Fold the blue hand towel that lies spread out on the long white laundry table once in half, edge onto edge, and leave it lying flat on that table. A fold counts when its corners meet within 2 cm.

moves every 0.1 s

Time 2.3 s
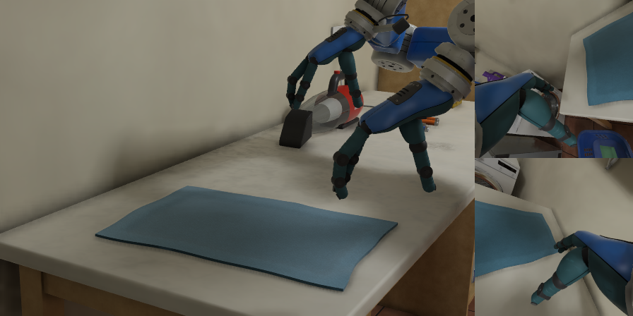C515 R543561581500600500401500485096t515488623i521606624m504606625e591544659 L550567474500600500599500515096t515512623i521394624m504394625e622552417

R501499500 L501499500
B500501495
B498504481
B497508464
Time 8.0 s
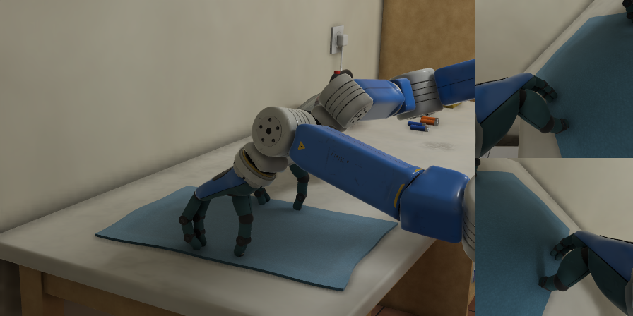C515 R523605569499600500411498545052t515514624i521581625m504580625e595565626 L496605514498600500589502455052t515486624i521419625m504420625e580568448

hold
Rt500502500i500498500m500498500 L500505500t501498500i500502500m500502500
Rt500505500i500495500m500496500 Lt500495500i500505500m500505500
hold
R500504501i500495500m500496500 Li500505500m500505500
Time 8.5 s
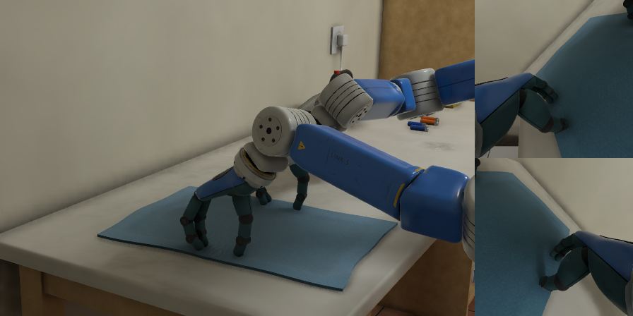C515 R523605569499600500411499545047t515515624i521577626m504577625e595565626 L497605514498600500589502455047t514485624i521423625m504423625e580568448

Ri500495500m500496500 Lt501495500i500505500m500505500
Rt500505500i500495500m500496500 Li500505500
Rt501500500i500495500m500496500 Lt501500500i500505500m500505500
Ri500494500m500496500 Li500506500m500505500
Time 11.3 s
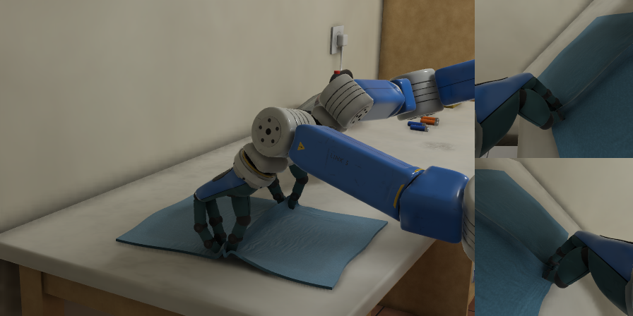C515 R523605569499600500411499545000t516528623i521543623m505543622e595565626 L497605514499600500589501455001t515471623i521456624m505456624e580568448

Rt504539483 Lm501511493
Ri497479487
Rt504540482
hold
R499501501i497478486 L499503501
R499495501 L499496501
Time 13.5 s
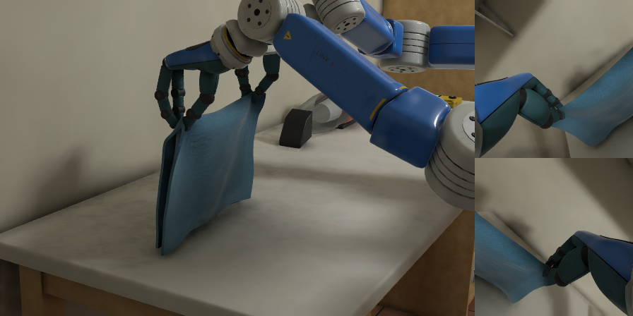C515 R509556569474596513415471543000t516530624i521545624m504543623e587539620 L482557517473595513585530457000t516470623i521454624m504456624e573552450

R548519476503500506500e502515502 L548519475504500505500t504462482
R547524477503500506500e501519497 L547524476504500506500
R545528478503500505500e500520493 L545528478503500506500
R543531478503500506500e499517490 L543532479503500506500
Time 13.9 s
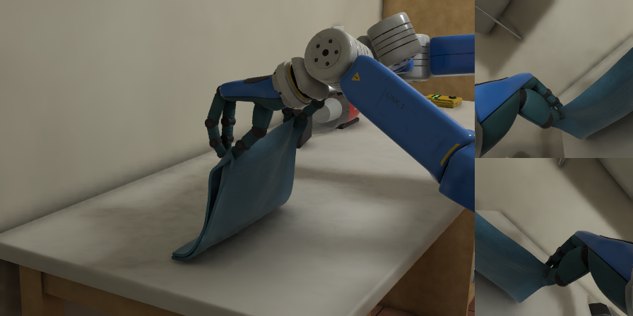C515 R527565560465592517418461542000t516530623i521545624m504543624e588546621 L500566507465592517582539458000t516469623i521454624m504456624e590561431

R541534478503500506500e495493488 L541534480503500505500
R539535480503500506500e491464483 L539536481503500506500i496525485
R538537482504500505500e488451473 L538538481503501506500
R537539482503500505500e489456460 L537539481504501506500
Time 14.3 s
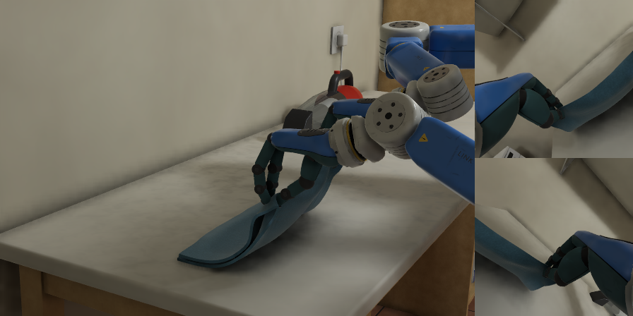C515 R543580551457588521422452539000t516530623i521545624m504543624e585536614 L516581499457588521578548460000t516469623i521454624m504456624e611570419

R535539483502501505500e491466451 L535538482503500505500
R532535485501501503500e495479450 L533536484502500503500
R528530488e498493457 L528531487
R521522491e499500471 L521523491
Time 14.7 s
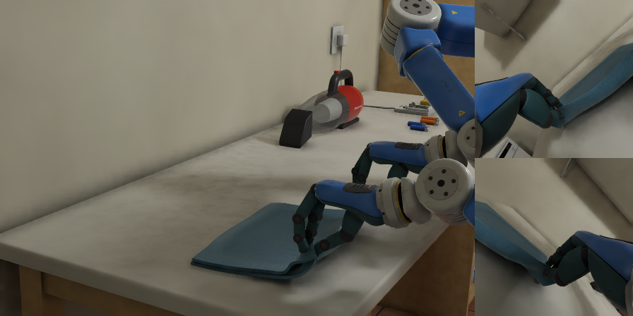C515 R556595545452585524425447538000t516530623i521545624m504543624e582527594 L529596492452585524575553461000t516469623i521454624m504456624e631577415

R514513495e500501481 L514513495
R507506499500500500500e500500491 L507506499
R503501500 L503501500
hold
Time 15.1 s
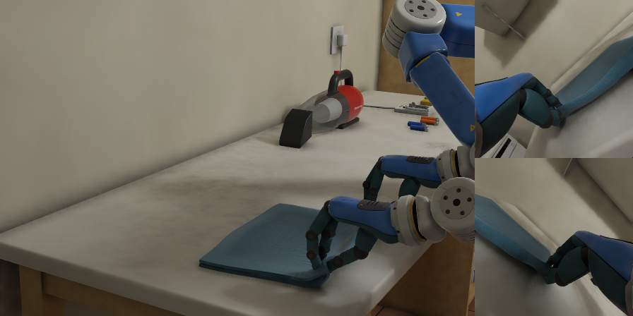C515 R559599544452584524425447538000t516530623i521545624m504543624e583527589 L533600491452585524575553461000t516469623i521454624m504456624e636578415

R501499500500500499500
hold
hold
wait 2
R501498501t503531487i498484491m501497496 L501498501t503469487i498517490m501504496
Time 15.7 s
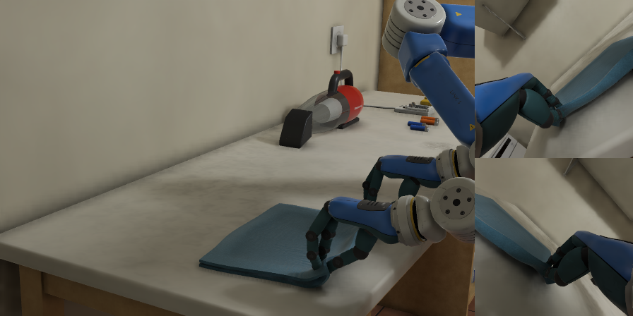C515 R559599543453585524424447538000t516530623i521545624m504543624e583527589 L533600491453585524575553461000t516469623i521454624m504456624e636578414

Rt500509497i500508501m500516502 Lt501491497i500494500m500485501
Rt499487501i500527503m500532502 L501497501t499513501i500474502m500468502
Rt499480501i500532502m499534502 Lt499521501i500469501m499467501
Rt500477501i500526499 Lt500524501i500473499m500476500
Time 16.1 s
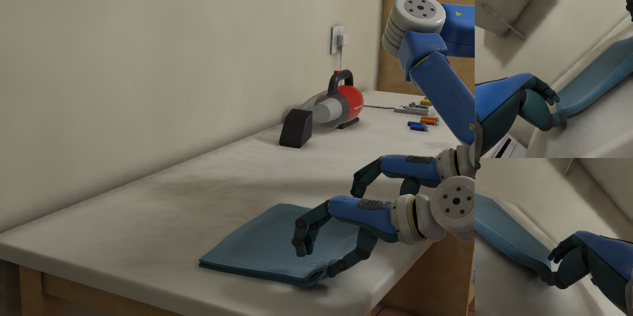C515 R559599543453585524424447538041t515518624i521572627m504576626e583527589 L533599491453585524575553461041t515482624i521427626m504424626e635578414

Rt500488500i500515498m500511499 Lt500512500i500484499
Rt500496500i500506499 Li500494500
hold
Rt500501500 Lt500499500
Li500501500
R501498501
R501497501
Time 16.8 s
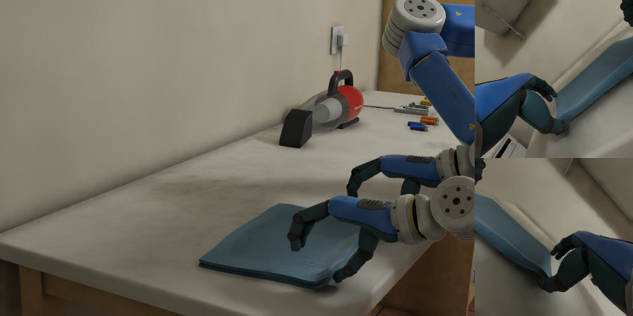C515 R559599544453585524424447538055t515512624i521582625m504582625e583527589 L533599491453585524575553461055t515488624i521418626m504418625e635578414

L501497501
R501496501 L501496501
R501494501e501494498 L501493500
R501490501499500500500e502488497 L501490500499500499500
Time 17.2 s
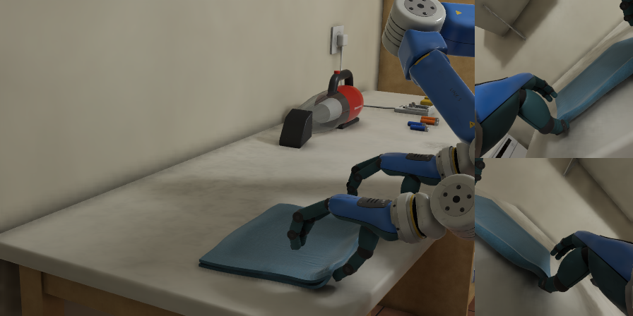C515 R559598544453585524424447538055t515512624i521582625m504582625e583526589 L533598491453585524575553461055t515488624i521418626m504418625e635577414

R502480501499500498500e504473498 L501480499499500498500
R504467502498500497500e508457499 L501467498498500497500
R507457503498500496500e514442500 L503457495498500496500
R511450505498500495500e521435503 L504449492498500496500
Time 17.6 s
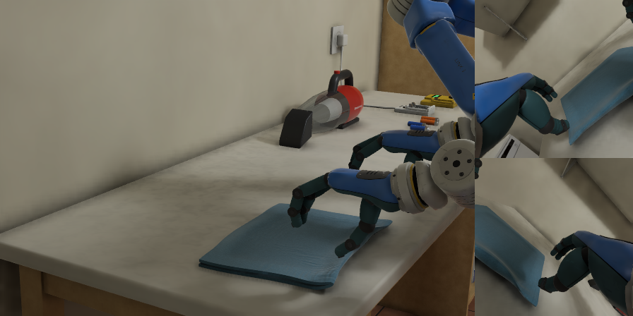C515 R560587544456587522422451539055t515512624i521582625m504582625e586510589 L533587489456587522578549460055t515488624i521418626m504418625e631567410

R513451506498500496500e527435503 L504451489498500496500e494452488
R515455507498500497500e528445506 L504455488498500497500
R513467506e520465508 L503467489498500498500
R509478505499501498500e511482508 L502477492499500499500
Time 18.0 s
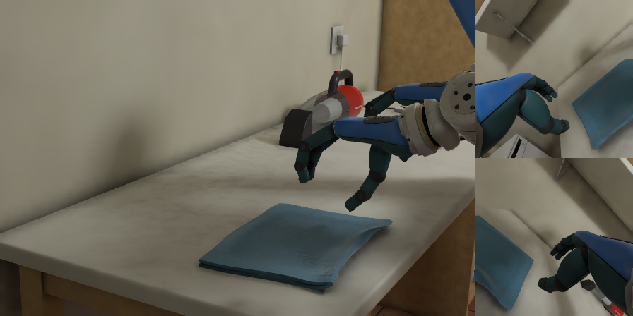C515 R566569546460589520420455540055t515512624i521582625m504582625e596488592 L534570484460590520580544459055t515488624i521418626m504418625e630549406

R505489503e504493505 L501488496
R502495502500500500500
L501498500
hold
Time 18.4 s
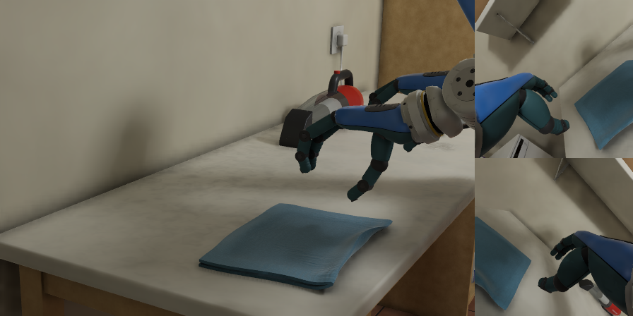C515 R566567547461590520420456540055t515512624i521582625m504582625e597486594 L534567483461590520580544459055t515488624i521418626m504418625e631546405

hold
hold
hold
hold
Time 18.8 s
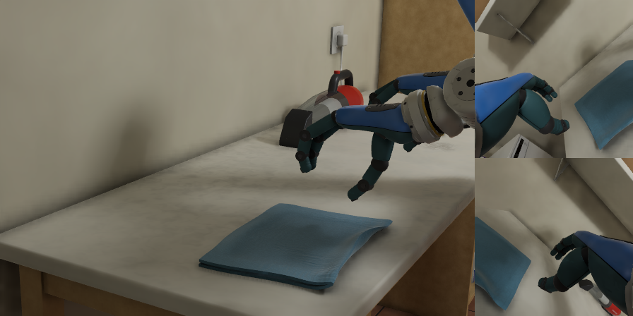C515 R566567547461590520420456540055t515512624i521582625m504582625e597486594 L534567483461590519580544459055t515488624i521418626m504418625e631546405

hold
hold
hold
hold
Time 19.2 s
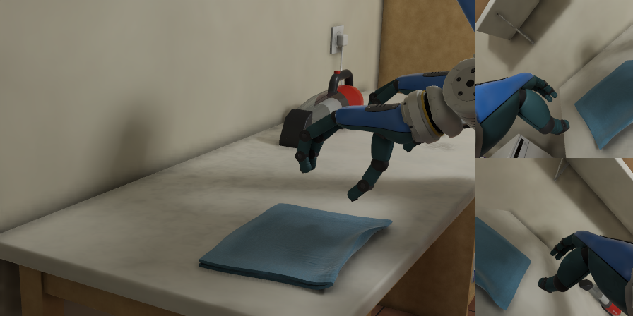C515 R566567547461590520420456540055t515512624i521582625m504582625e597486594 L534567483461590519580544459055t515488624i521418626m504418625e631546405

done
